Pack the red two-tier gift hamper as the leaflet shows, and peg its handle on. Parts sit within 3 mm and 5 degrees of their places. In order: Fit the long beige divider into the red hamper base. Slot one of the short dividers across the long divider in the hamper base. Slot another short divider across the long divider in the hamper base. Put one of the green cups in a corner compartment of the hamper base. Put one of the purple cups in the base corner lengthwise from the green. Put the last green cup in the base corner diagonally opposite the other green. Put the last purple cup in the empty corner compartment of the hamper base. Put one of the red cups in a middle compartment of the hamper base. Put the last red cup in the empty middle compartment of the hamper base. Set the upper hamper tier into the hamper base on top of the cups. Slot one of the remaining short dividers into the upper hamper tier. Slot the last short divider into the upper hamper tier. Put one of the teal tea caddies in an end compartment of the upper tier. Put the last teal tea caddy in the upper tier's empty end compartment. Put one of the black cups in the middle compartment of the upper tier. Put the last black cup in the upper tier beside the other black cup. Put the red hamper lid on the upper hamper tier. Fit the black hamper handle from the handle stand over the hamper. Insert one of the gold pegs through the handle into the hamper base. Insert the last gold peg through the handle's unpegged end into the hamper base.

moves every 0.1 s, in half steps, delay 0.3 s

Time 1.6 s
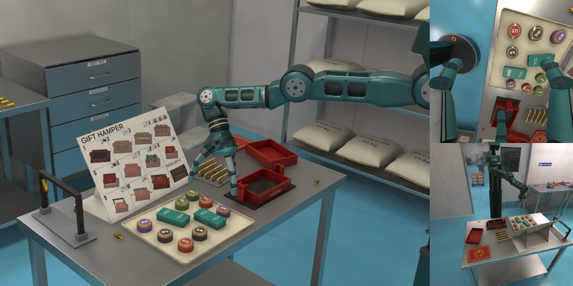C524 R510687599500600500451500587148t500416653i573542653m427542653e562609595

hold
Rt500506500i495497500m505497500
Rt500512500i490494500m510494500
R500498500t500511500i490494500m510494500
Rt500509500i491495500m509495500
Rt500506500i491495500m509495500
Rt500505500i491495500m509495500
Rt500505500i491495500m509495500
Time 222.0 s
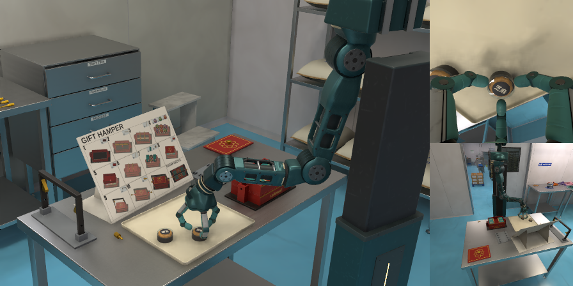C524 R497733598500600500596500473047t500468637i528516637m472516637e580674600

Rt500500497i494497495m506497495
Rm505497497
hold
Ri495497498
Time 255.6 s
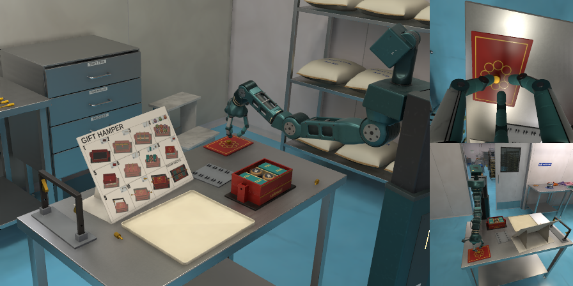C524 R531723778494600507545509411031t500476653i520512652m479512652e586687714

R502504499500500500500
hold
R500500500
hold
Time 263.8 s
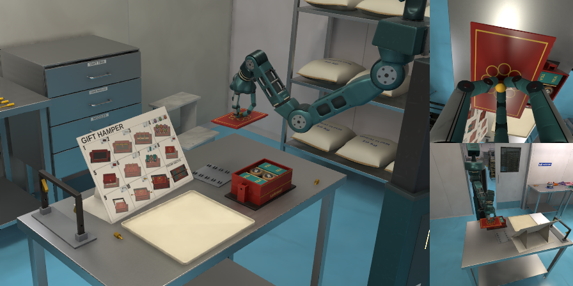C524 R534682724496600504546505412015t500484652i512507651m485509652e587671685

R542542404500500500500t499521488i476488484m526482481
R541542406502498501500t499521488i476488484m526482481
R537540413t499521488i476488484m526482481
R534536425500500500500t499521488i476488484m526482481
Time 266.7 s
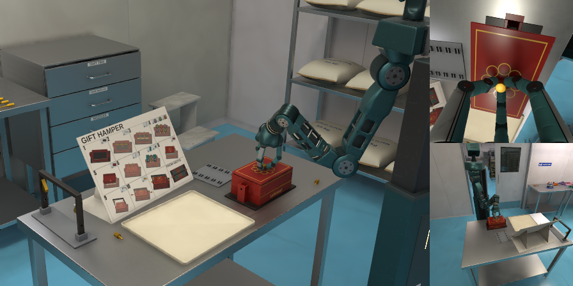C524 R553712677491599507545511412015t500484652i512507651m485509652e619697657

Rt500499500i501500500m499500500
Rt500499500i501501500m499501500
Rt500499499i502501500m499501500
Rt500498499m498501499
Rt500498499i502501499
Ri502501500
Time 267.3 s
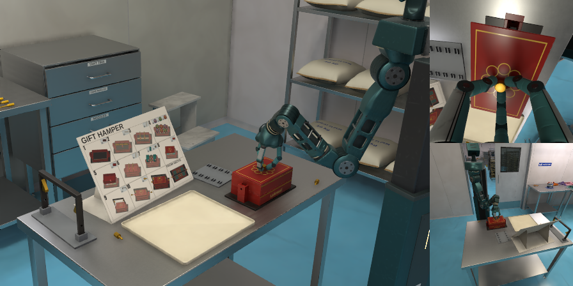C524 R554712677491599507545511412020t500482653i514508652m482510653e619697657

Rt500499500i502501500m501500500
Rt500499500i502501500
hold
Ri502501500
Ri501501501
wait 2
R500486500
R501468502501500502500t500497500i504502500m497502500
R506456509501502510500t500495500i505503500m495503500
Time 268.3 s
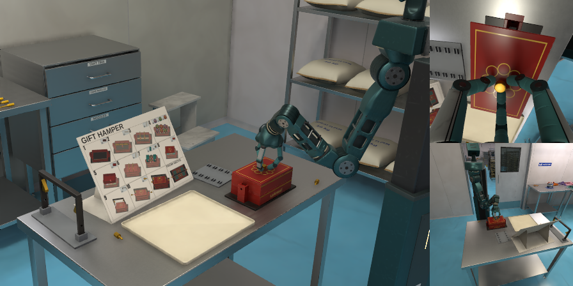C524 R554712677491599507545511412024t500479652i517510652m482510652e619697657

R513454517501504518500
R518460520501504520500
R518470520501502520500
R514480515500502515500
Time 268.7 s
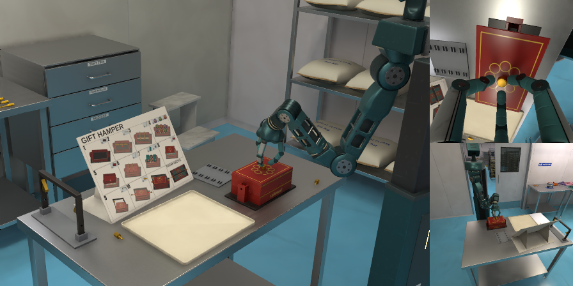C524 R554706678487599508544513411030t500477652i520511652m480511652e618696657

R509488510500502508500
R502496506501502504500
hold
R500500500500500500500
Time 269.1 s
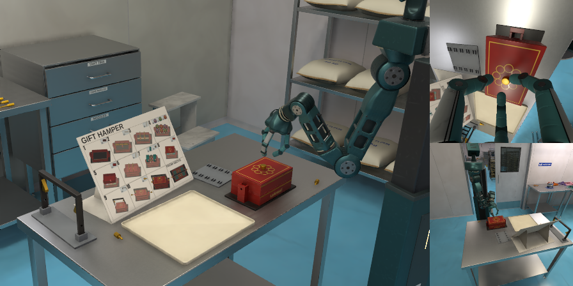C524 R557699682473596508540519410035t500474652i522513652m477513652e622697658

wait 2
B500500496
B500500489
B500500481
B500500473
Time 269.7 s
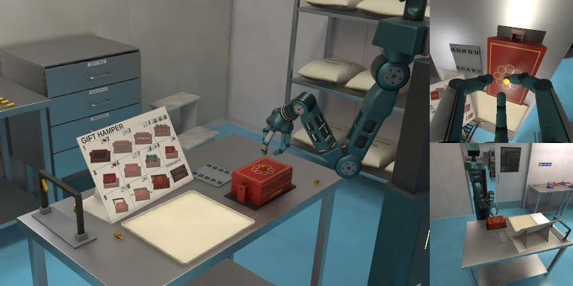C524 R558698683472596509539520410035t500474652i522513652m477513652e623698658

R501500502 B500500465
B500500458
B500500452
B500500446
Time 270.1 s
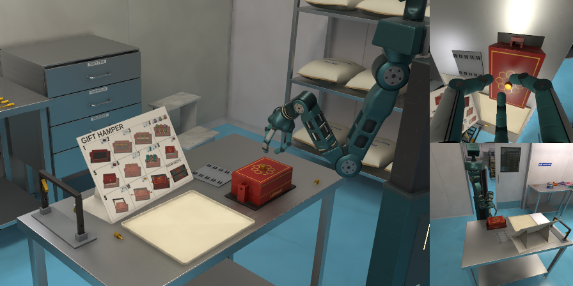C524 R560698688472596510535520408035t500474652i522513652m477513652e624698660

R502500501 B500500441
B500500436
B500500431
B500500427
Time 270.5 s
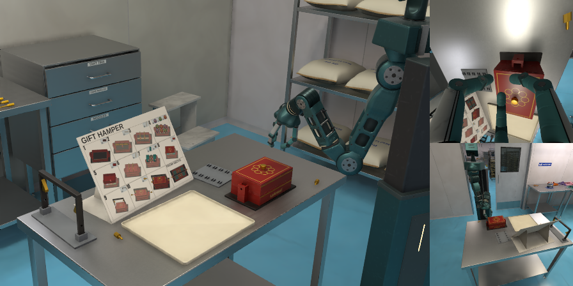C524 R568698701474596514521520404035t500474652i522513652m477513652e627698664

B500500424
B500500421
B500500419
B500500418
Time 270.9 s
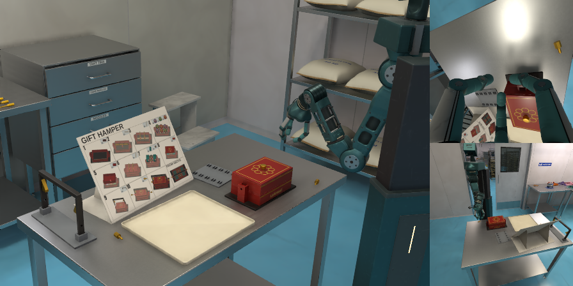C524 R583698719478596519500520402035t500474652i522513652m477513652e633698670

B500500417
B500500418
B500500420
B500500422
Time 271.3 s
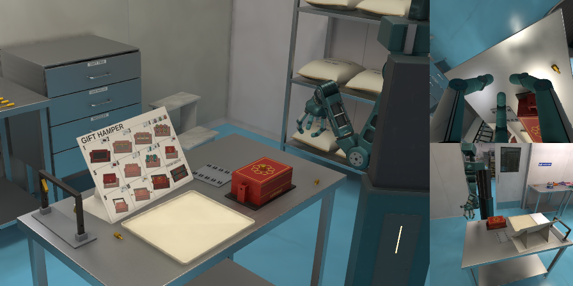C524 R602698732482596524479520404035t500474652i522513652m477513652e641698675

B500500425
B500500428
B500500433
B500500437
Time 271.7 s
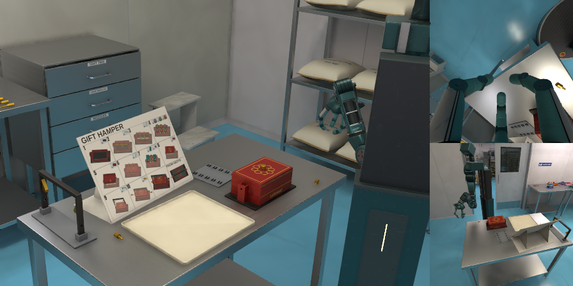C524 R630698744490596528454520414035t500474652i522513652m477513652e650698677

B500500442
B500500449
B500500456
R498500501 B500500462
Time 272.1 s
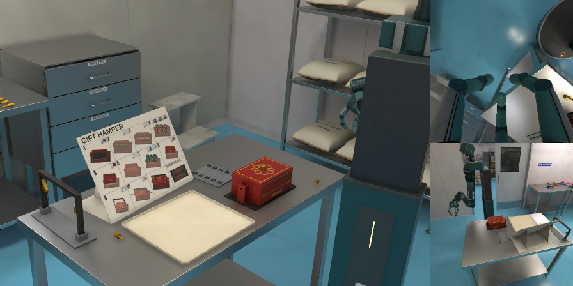C524 R652698747496596529437520425035t500474652i522513652m477513652e658698678

B500500468
B500500476
B500500484
R498500501 B500500492
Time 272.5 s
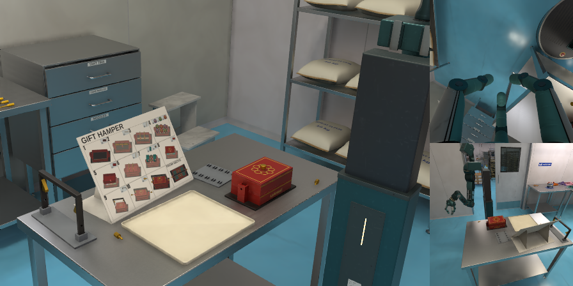C524 R668698746500596530427520435035t500474652i522513652m477513652e664698677

B499500497
B494500500
B488500501
B482500501
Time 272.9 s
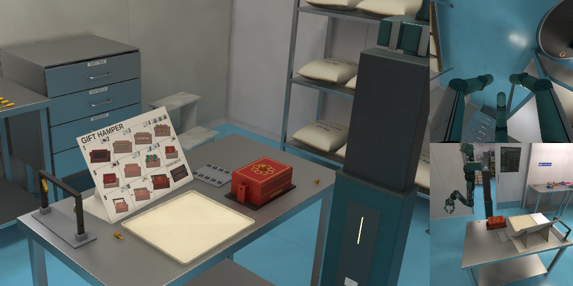C524 R673698746501596530423520439035t500474652i522513652m477513652e666698676

B476500500
B469500500
B464500500
B459500500
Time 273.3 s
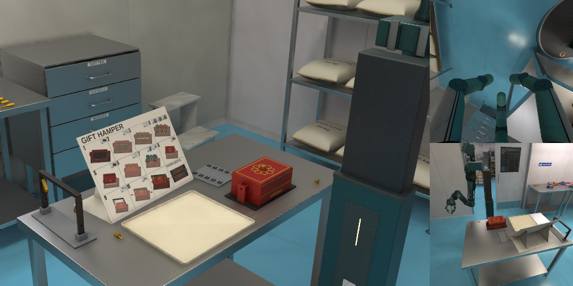C524 R670699743501596529423520439035t500474652i522513652m477513652e663698673

B454500500
B449500500
B445500500
B441500500
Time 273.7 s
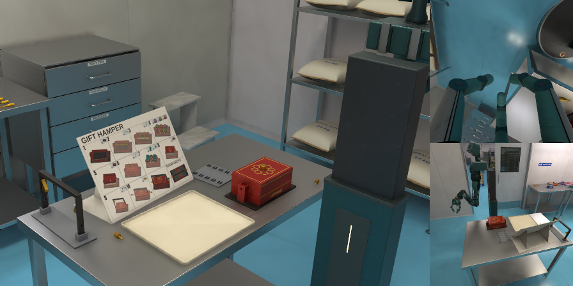C524 R661698733501596529423520439035t500474652i522513652m477513652e652698662

B438500499
B435500499
B432500500
B430500500
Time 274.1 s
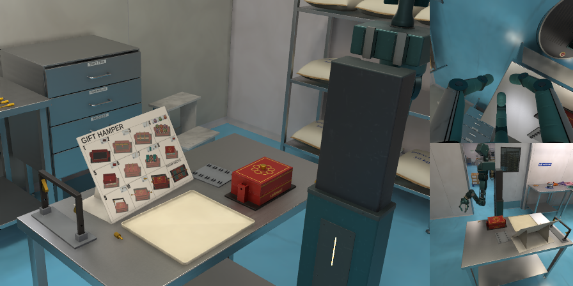C524 R643698713501596529423520439035t500474652i522513652m477513652e636698644

B429500500
B429500500
B428500500
B428500500
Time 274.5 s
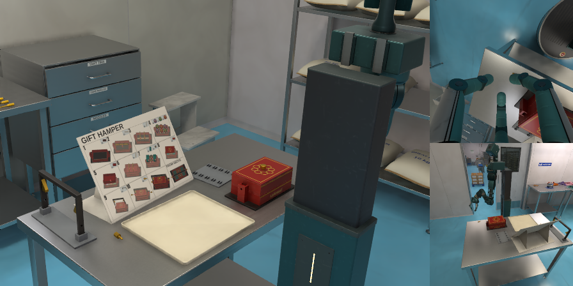C524 R625699694501596529423520439035t500474652i522513652m477513652e615698622

B429500499
B430500499
B432500500
B435500500
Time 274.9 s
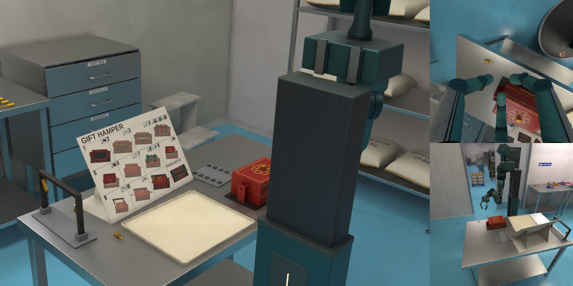C524 R601698668502596530423520439035t500474652i522513652m477513652e594698599

B438500500
B442500500
B445500500
B450500500
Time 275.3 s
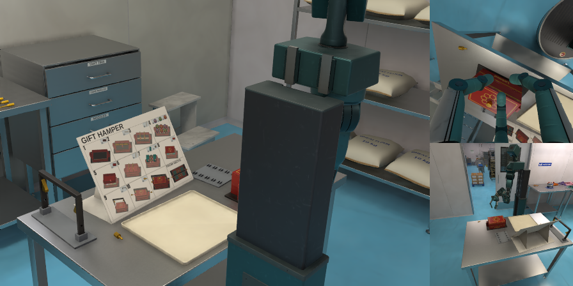C524 R583698648502595530423520439035t500474652i522513652m477513652e573698577

B454500500
R502500501 B459500500
B465500500
B470500500
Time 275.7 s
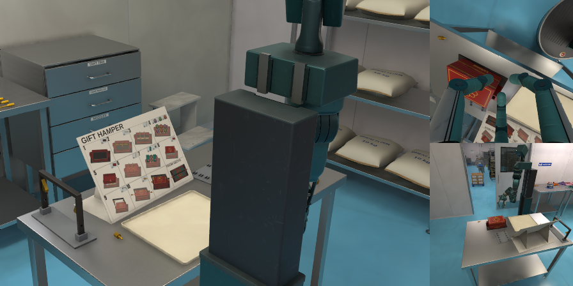C524 R563698628502595530423520439035t500474652i522513652m477513652e556698559

B476500499
B482500499
B489500500
B494500500
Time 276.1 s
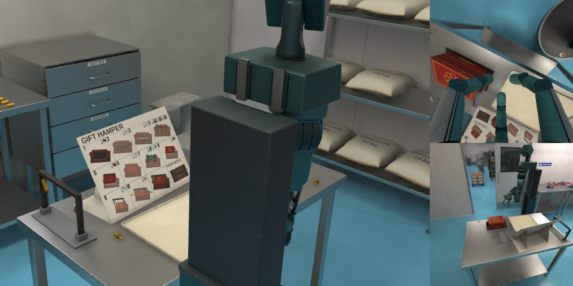C524 R552698616502595530423520439035t500474652i522513652m477513652e545698547

B499500503
B500500509
B500500517
B500500525
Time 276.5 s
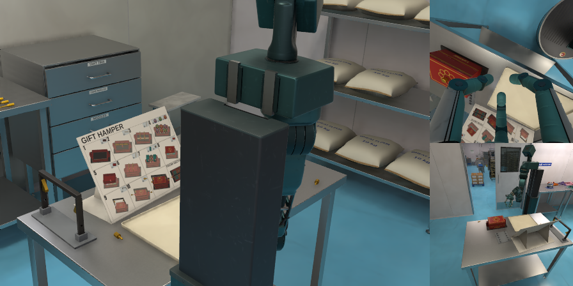C524 R549698612502595530423520440035t500474652i522513652m477513652e541698543

B500500533
R498500499 B500500540
R498500501 B500500547
B500500553
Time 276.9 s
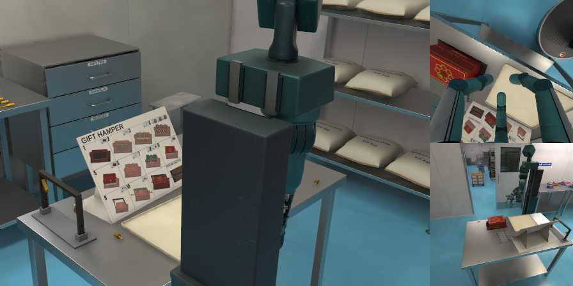C524 R545698613501596530425520437035t500474652i522513652m477513652e540698543

B500500558
B500500563
B500500569
B500500573
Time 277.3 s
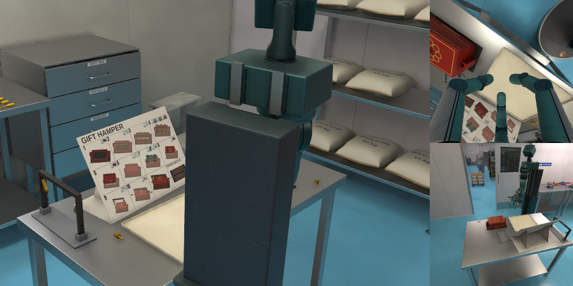C524 R529698613496596529435520426035t500474652i522513652m477513652e534698544

R498500501 B500500575
B500500579
B500500581
B500500581
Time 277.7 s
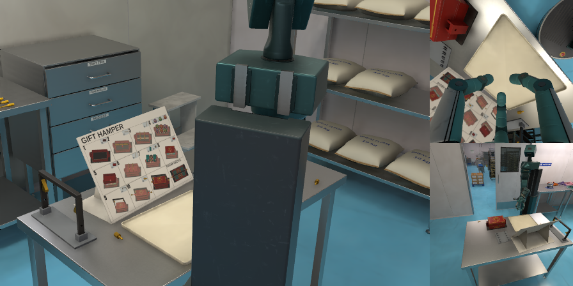C524 R506698610490596528452520415035t500474652i522513652m477513652e526698544

B500500582
B500500582
B500500581
B500500578
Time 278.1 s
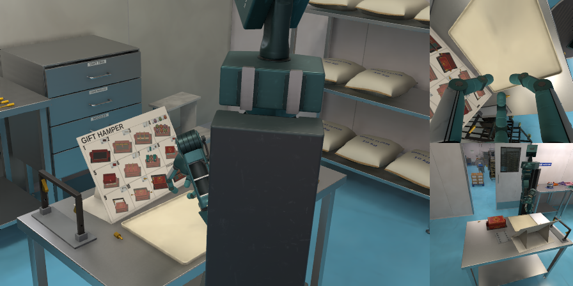C524 R481698601484596525474520405035t500474652i522513652m477513652e517698541

B500500575
B500500572
R502500499 B500500568
B500500563
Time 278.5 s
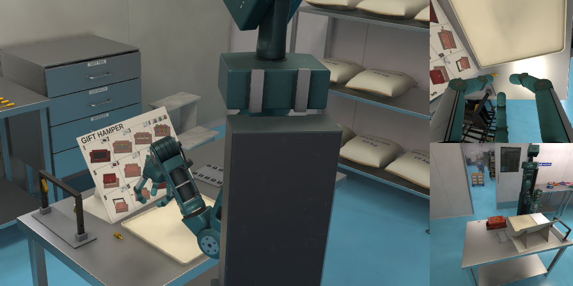C524 R459698586478596520499520402035t500474652i522513652m477513652e508698537

B500500557
B500500552
B500500545
B500500538
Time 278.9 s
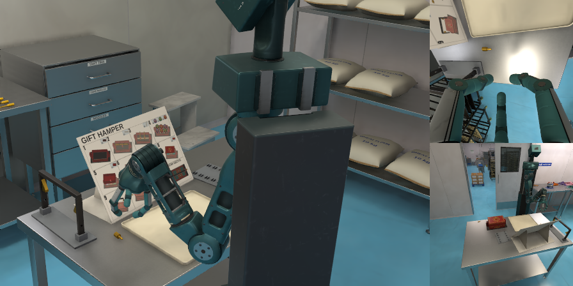C524 R444698569474596515519520404035t500474652i522513652m477513652e503698531

R501500502 B500500531
B500500524
B500500516
R501500502 B500500508
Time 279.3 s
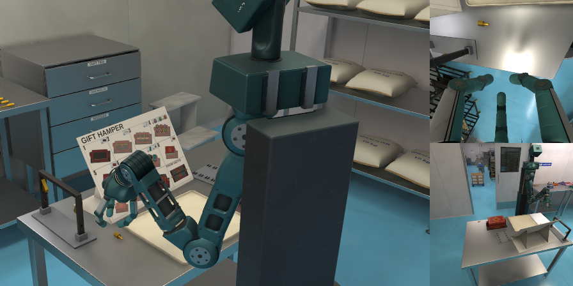C524 R436698556473596511533520408035t500474652i522513652m477513652e499698527

hold
hold
R499500502
R484496510497504495500
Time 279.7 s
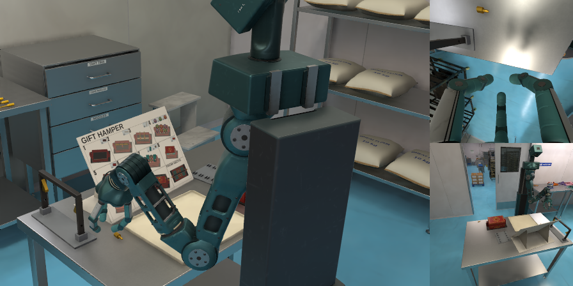C524 R434698551472596510538520410035t500474652i522513652m477513652e498698525

R469492523493508489500
R448486539491510484500
R430480554490512480500
R421474567492510477500
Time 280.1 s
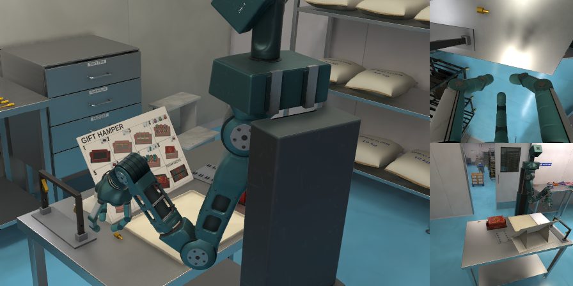C524 R432698552474596509537519409035t500474652i522513652m477513652e496697526

R418470574492508479500
R421468575496506485500
R423468577499504488500
R430474579500502492500
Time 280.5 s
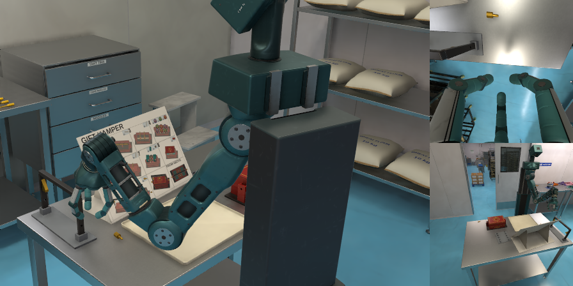C524 R419694563489599504531507405035t500474652i523513652m477513652e475686534

R437482588500502494500
R445494596
R454504597501502502500
R462510591499502504500
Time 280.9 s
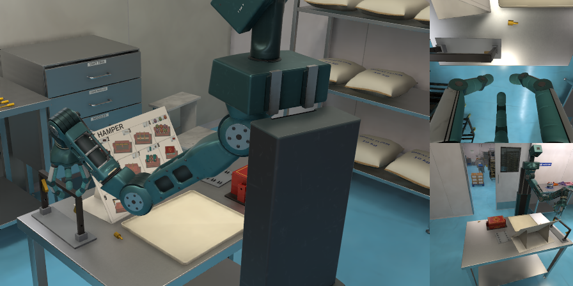C524 R402688580500600501528501404035t500474652i523513652m477513652e458669545

R469512577
R478516558502500506500
R484520540
R491522519
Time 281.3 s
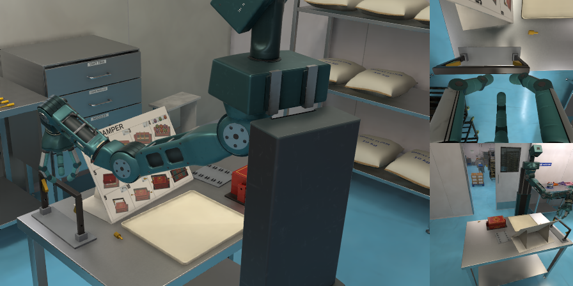C524 R393687598503600500527499404035t500474652i522513652m477513652e451652557

R495518505
R498512501
hold
hold
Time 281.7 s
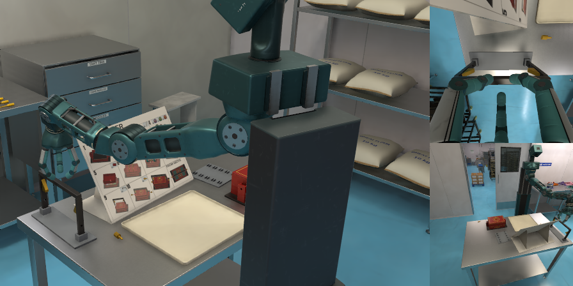C524 R389691610500600500527499404035t500474652i523513652m477513652e450644562

hold
hold
R501514498
R501526498
R499526498
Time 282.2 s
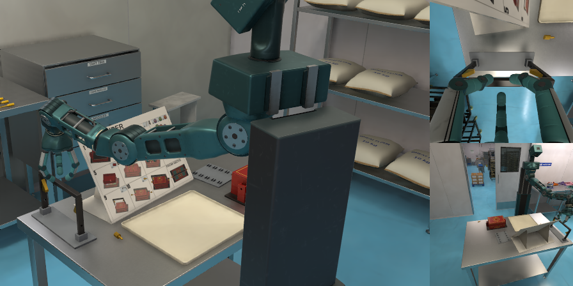C524 R389693610500600500527500404035t500474652i523513652m477513652e451645562

R500520500
R502512499
hold
hold
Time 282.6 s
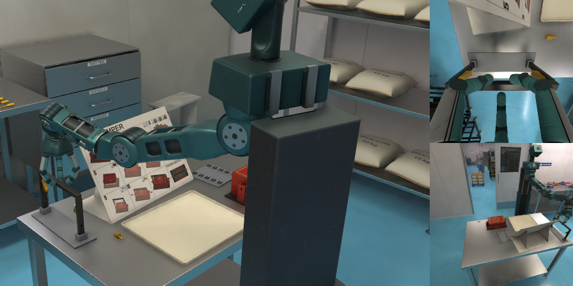C524 R389697610500600500527500404035t500474652i523513652m477513652e451646561

Rt500502500i498499500m502499500
Rt500508500i493496500m506496500
Rt500511500i490494500m510494500
Rt500510500i491495500m510494500
Rt500501499i498499498m503498498
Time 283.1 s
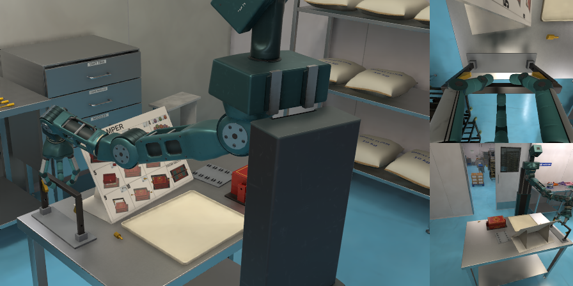C524 R389699610500600500527500404035t500475652i522513652m477513652e451647561

R500502500t500502497i495497496m508495494
Rt500503496i494497495m510494493
Rt500506497i492496496m512493494
Ri493496497
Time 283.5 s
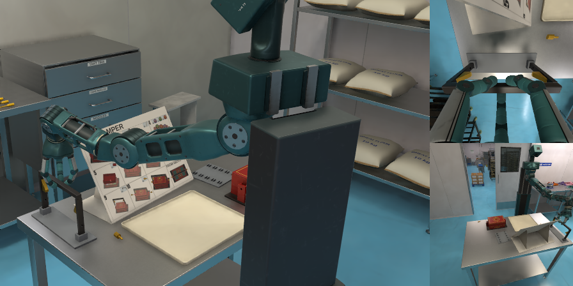C524 R389698610500600500527500404022t500482653i516509653m481511654e451647561

Rm511493496
Rt500505499i493497498
Ri494497498
Ri494498498
R500494500i494498497m512493494
R500482500i494498497
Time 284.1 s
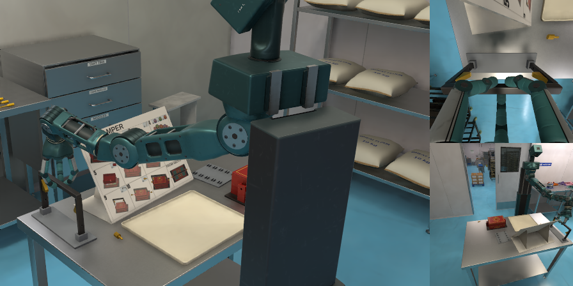C524 R389699610500600500527500404020t500483651i514508651m481511652e451647561

R500468500i494498497
R502460499i494499497
R505450505i494499497
R511440511i493496497m511493495
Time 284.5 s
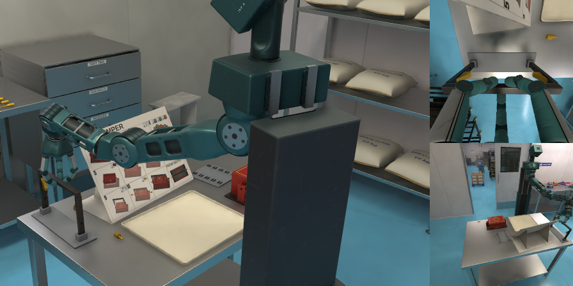C524 R389696610500600500527500404020t500484651i514508651m481511653e451646561

R522424521499502498500
R534410532499504498500
R540400541498504501500
R545396544498504499500
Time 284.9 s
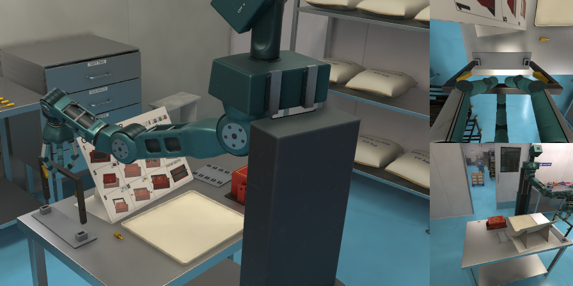C524 R390686611500600500527500404020t500484651i514508651m481511653e451644562

R547396545499506498500
R547398545500506500500
R549402545502506499500
R552402546502508499500
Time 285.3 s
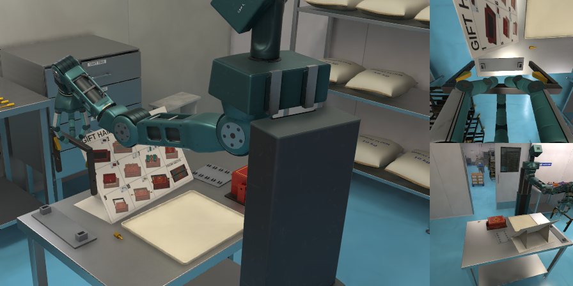C524 R399662621501600499523499403019t500484651i513508651m481511653e452635569

R560408546501514502500
R573414547501522502500
R584436544500528500500
R597464538500536500500
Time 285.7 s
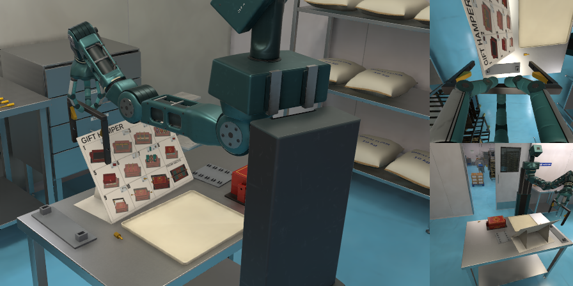C524 R411640631500600500517500402019t500484651i513508651m481511653e455622577

R598496532499536498500
R586524528499524498500
R568536523499514498500
R551536519499508498500
